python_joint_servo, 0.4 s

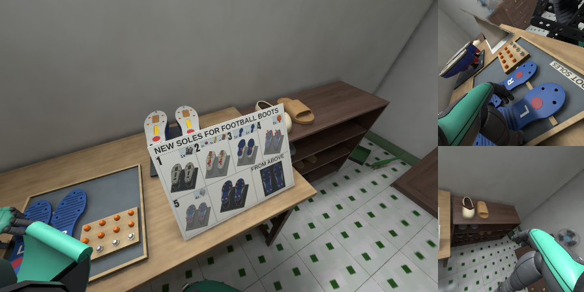R joints -2 128 36 88 117 -77 21, 480 -335 551, 0 0 -100, 100 0 0, 96, tips 15 -12 123, 21 106 124, 4 106 125, -13 107 122, -28 104 102. L joints 104 130 -122 73 129 -78 -117, 73 636 42, -1 0 -100, -66 75 1, 64, tips 15 -7 124, 24 -86 125, 7 -87 125, -10 -40 66, -21 -39 59. Torso joints 259. Base. Head 20 39. Camera 127 29 555, 66 27 -70, 34 -94 -4
right.servo_j([-0.030, 2.238, 0.636, 1.541, 2.049, -1.347, 0.359])
right.gripper.move(0.096)
right.move_thumb(0.015, -0.012, 0.123)
right.move_index(0.021, 0.106, 0.124)
right.move_middle(0.004, 0.106, 0.125)
right.move_ring(-0.013, 0.107, 0.122)
right.move_little(-0.028, 0.104, 0.102)
left.servo_j([1.819, 2.265, -2.124, 1.266, 2.249, -1.361, -2.047])
left.gripper.move(0.064)
left.move_thumb(0.015, -0.007, 0.124)
left.move_index(0.024, -0.086, 0.125)
left.move_middle(0.007, -0.087, 0.125)
left.move_ring(-0.010, -0.040, 0.066)
left.move_little(-0.021, -0.039, 0.059)
torso.move(0.259)
base.move(0.000, 0.000, 0.000)
head.move(0.349, 0.681)

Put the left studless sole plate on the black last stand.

right.servo_j([-0.029, 2.237, 0.636, 1.541, 2.048, -1.347, 0.359])
left.servo_j([1.865, 2.245, -2.182, 1.221, 2.254, -1.353, -2.074])
left.move_middle(0.007, -0.087, 0.126)
left.move_ring(-0.010, -0.040, 0.065)
left.move_little(-0.022, -0.039, 0.059)
